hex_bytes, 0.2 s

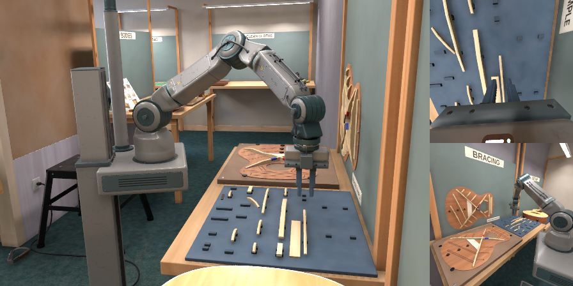R 233 387 1000, 0 100 2, 98 0 -20, 20. Base. Camera 482, -1 24 97, 100 3 0

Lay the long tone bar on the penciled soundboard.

7D780289B8007E481CD14800800800
